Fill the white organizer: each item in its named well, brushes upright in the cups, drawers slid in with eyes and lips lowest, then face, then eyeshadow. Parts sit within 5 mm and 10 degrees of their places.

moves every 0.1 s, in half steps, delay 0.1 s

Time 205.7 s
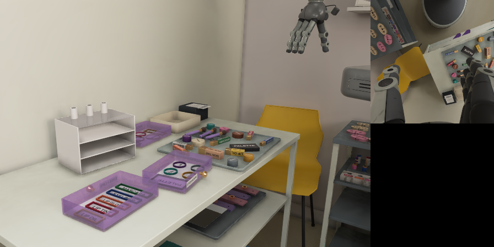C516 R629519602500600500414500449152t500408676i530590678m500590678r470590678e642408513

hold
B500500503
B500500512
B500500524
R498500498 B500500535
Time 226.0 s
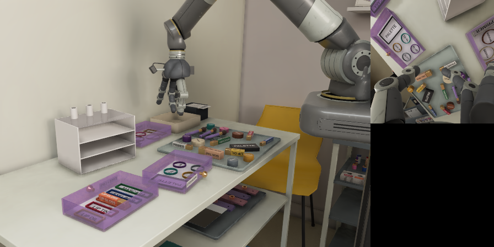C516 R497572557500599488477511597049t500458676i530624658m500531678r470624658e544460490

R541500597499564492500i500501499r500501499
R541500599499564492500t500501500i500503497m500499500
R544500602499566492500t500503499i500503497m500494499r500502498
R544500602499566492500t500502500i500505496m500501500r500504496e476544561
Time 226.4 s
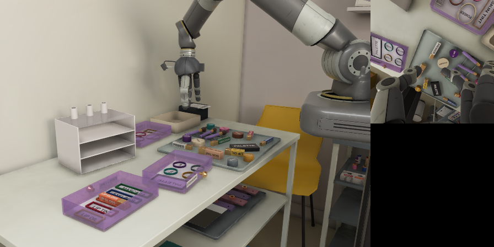C516 R507572581500599486534513593044t500463675i530620661m500530677r470621660e539467502

R544500604499566492500i500503497
R544500604499566492500
R546500608498566490500i500504496
R549500611498564490500
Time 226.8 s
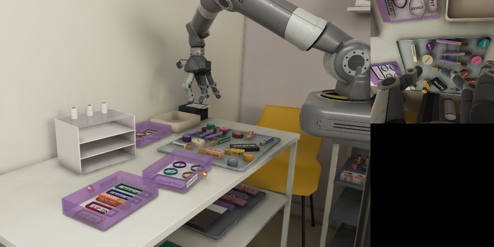C516 R516572601500599485572511569046t500464676i530620661m500533678r470621660e536477519

R549504613499562492500i500505496e505558592
R549510613501560492500i500505496
R547524610499558492500i500504496
R544540604499554492500i500501499
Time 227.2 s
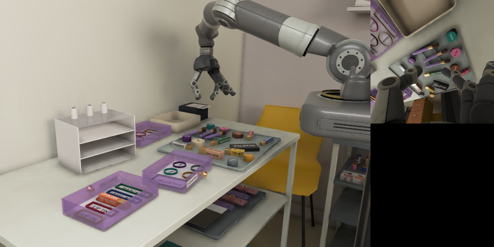C516 R528575629500599483597504523046t500464676i530623658m500533678r470621660e539491541

R537562587501548494500i500502498
R527578562501542494500
R514570534501530496500
R504552513502520498500
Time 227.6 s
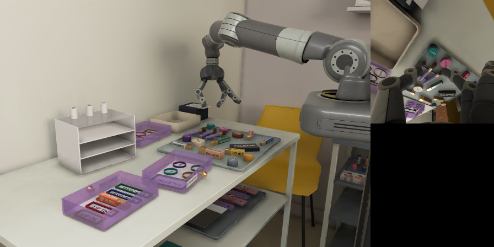C516 R534589640500598482600500497046t500464676i530623659m500533678r470622660e546506556

R500530502502510500500
R500514500
hold
hold
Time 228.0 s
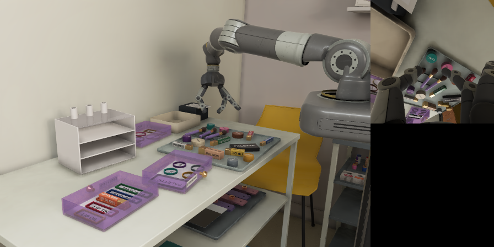C516 R534593641499598483600499492046t500464676i530623659m500533678r470622660e545509556

hold
hold
R500500500500502500500
Re497506496
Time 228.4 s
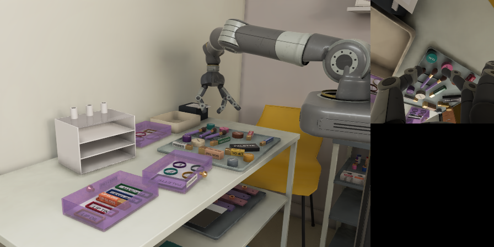C516 R534593641499598483600500492046t500464676i530623659m500533678r470622660e545509556

hold
hold
R498524498500506498500t500501500i500502498m500499500r500503497
R496548499499510496500i500503497r500505496
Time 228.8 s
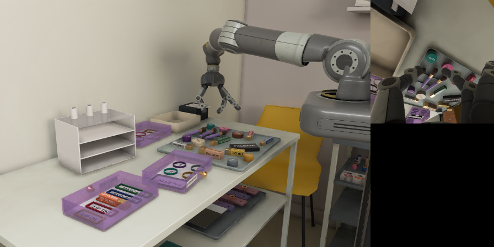C516 R533597641500598483599498489046t500464676i530623659m500533678r470621660e545510556

R496562499499512496500
R496560501500512498500r500503497
R500550500
R500536500t500504500i500502498m500496500
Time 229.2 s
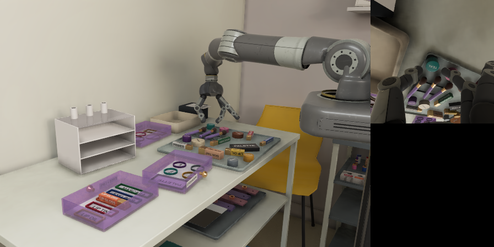C516 R533609641500598482598497483044t500465676i530623659m500533678r470625657e545518558

R500518498t500505500
R500508498m500496500
Rt500505500m500496500
Rt500505500m500496500
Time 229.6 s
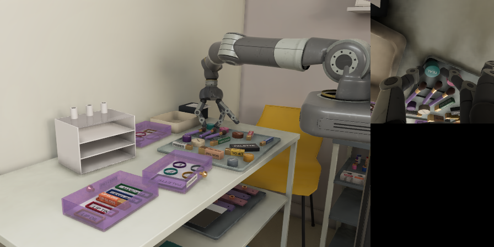C516 R533610641500598482598497483035t500470676i530622660m500528678r470625657e545520557

Rt500501500m500501500
R500500500t500502499i500502498m500496499r500499501
R500496500t500505498i500499500m500491497r500494505
R499476494500492498500t500507498i500495504m500488497r500493506
R495454485500480498500t500507498i500493506r500492506e487474484
R485450458500460498500t500508498i500494504m500489497r500492506e468462457
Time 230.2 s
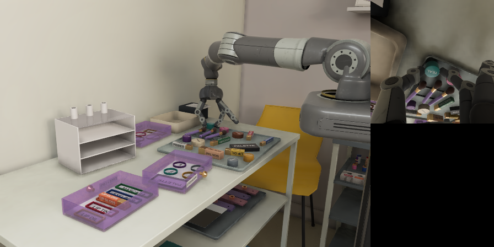C516 R532607640501598482599496487033t500470676i530615665m500527677r470619661e544516555

R477458433500444498500i500495503r500492506e454454431
R471470422500434498500i500496503r500492505
R474482419499430496500i500492505r500492505
R475490423499430496500i500493504r500492505
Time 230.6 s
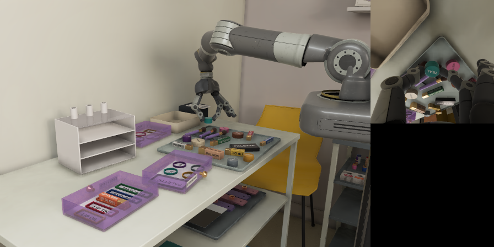C516 R528599626509598485595496530033t500471675i530610669m500527677r470610668e534506539

R476492427501430496500i500497501r500492505
R476494429501430496500i500497501r500492505e473468413
R478496431501430496500i500496502r500492504
R479498433501430496500i500493503
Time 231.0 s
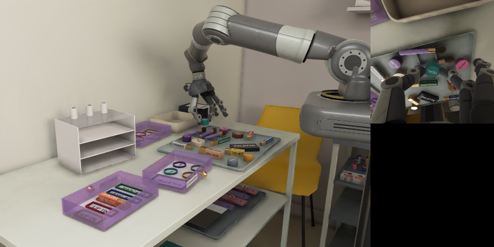C516 R522597608518598495561493579033t500471675i530602673m500527677r470599675e528498520

R481498434502432498500
R481496436502432498500i500495502r500497501
R482496438502432500500
R482496438502432500500e510456429
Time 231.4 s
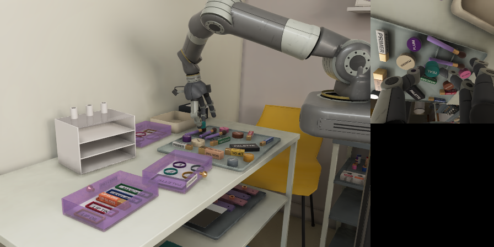C516 R517597595518598507513491599033t500471675i530596676m500527677r470595676e528487503

R482498438502432500500
R482498440504432499500
R484496442502432500500
R486496441502432500500
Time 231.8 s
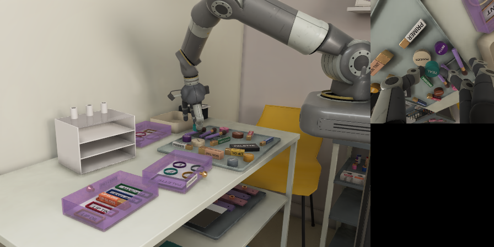C516 R514596583513598516467489594033t500471675i530595676m500527677r470594676e533476491

R484498442502432502500
R484498442500432502500
R484496442500432502500e544442495
R484496444500432502500e545444505
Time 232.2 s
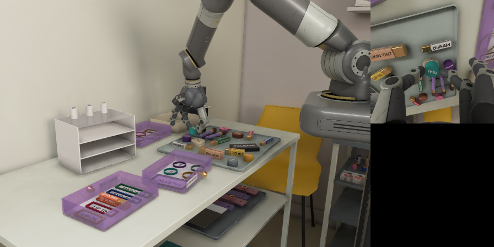C516 R509596569500598522420487559033t500471675i530595676m500527677r470594676e542463487

R484498442500432502500e548444518
R484498444500432502500e548446531
R484496442501430504500e547452539
R484496442499430504500
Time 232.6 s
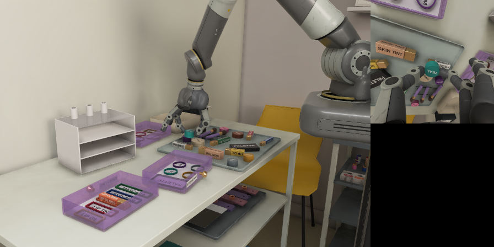C516 R505595556487597519402485510033t500471675i530595676m500527677r470594676e552451493

R484496440498432502500
R482496440498432502500
R480496439496432503500
R481498436496432503500
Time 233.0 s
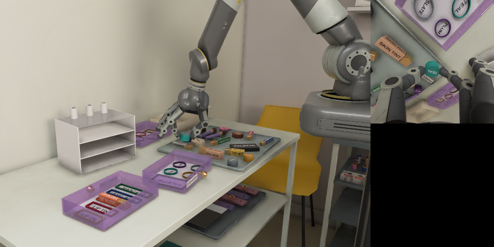C516 R501594542477597509410483459033t500471675i530595676m500527677r470594676e561445503

R479498435496430503500
R476498431496430503500
R476500427494432503500e505504532
R475504423494434501500e496510523
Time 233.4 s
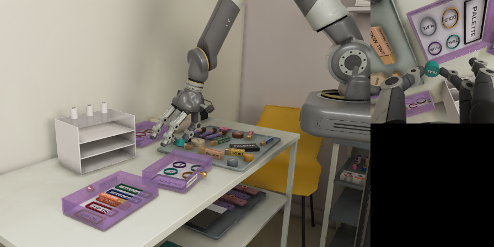C516 R496594527475597494444480420033t500471675i530595676m500527677r470594676e564445511

R475506421496436501500e487514520
R479510437496450501500e483514517
R487514458496466501500e482516513
R492512477498482500500
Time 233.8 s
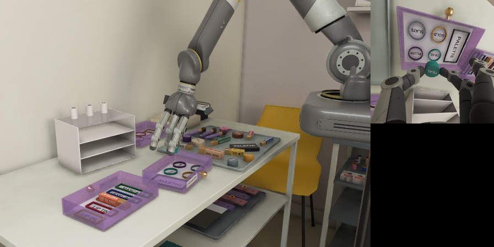C516 R492596513479596484476479405033t500471675i530595676m500527677r470594676e560448514

R496506490498492500500
R499500496
hold
R500500500
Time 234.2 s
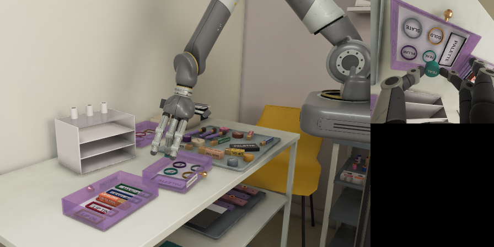C516 R491597511479596481482478404033t500471675i530595676m500527677r470594676e559449515

hold
hold
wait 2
R502516500498500502500
R504534497499500504500
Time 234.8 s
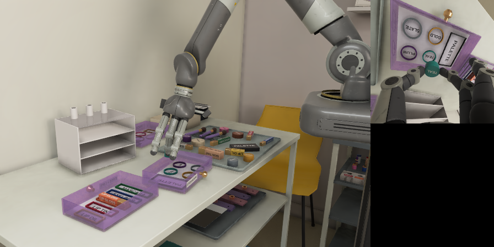C516 R491598511479596481482477404033t500471675i530595676m500527677r470594676e559449516

R504542499
R502542500
R502534500
R500524500t500506499m500492498
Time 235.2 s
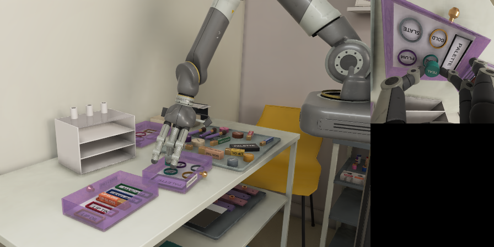C516 R491606511478596481482477404033t500471675i530595676m500527677r470594676e555455521

R500512500t500502500m500497500
R500506500t500499500m500501500
Rt500498500m500502500
R500500502t500497500m500503500
